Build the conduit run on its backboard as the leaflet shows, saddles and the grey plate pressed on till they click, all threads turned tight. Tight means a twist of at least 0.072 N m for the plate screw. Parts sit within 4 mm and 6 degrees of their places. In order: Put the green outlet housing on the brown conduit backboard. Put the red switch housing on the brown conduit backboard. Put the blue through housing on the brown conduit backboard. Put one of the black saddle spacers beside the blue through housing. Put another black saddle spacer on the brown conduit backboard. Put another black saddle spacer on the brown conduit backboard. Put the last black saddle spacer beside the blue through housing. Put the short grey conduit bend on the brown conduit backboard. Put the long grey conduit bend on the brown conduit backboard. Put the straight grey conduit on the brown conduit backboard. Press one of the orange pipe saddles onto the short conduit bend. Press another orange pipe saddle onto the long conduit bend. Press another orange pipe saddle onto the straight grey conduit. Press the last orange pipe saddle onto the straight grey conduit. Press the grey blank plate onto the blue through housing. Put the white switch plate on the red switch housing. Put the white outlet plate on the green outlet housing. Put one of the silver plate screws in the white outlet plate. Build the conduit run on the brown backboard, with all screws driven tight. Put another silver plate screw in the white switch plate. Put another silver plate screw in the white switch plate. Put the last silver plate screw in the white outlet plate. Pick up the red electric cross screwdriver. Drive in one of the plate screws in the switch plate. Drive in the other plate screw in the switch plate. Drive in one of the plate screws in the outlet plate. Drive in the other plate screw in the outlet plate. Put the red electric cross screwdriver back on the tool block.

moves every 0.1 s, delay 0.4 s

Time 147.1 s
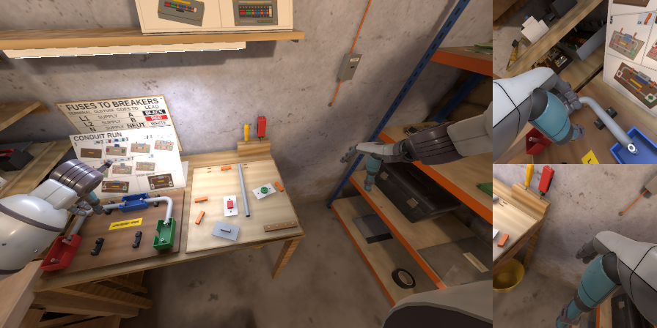C545 R602617353499600499487501599119t521486652i530630654m506630655e641473264 L350643330495600498599505491032t521468653i534416655m510416654e342602221 E492545

L533499510501520498500
L533500509500520498500
L533500509500521499500
L533501510500521499500
L533501510501520499500
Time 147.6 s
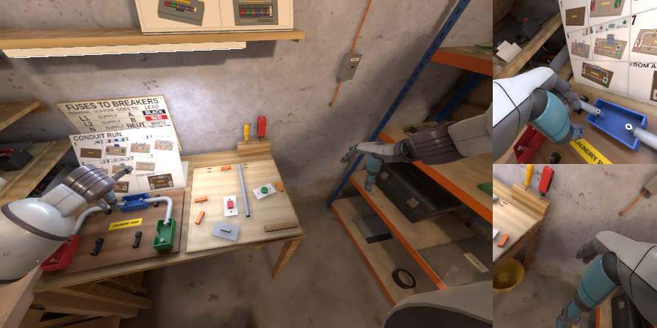C545 R602617352499600499487501599119t521486652i530630654m506630655e641473264 L367643335494600500590505458032t521468653i534416655m510416654e341600221 E492545

L533501510501520499500e500498504
L533500509500520499500
L532499510500521498500
L533501509500521498500
L533501510500520499500
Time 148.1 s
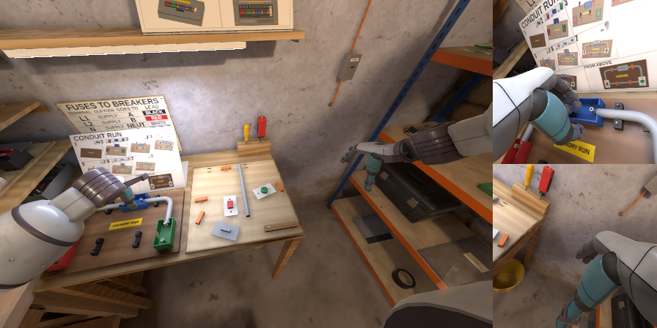C545 R602617352500600499487501599119t521486652i530630654m506630655e641473264 L383643340495600501570504429032t521468653i534416655m510416654e342601223 E492545

L533500510500520499500
L533500510500520498500
L532500510500520498500
L532500510500520499500
L533501510500521499500
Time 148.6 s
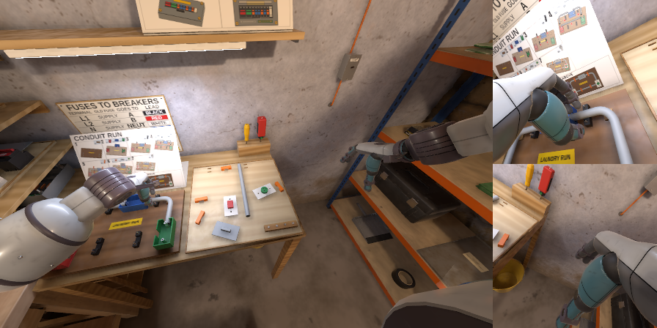C545 R602617353500600499487501599119t521486652i530630654m506630655e641473265 L400643345496600502541503409032t521468653i534416655m510416654e343602227 E492545

L533500510500521499500
L533500510500520499500e505502516
L533500510500520499500e505502518
L533500510500520499500
L533501509499520499500
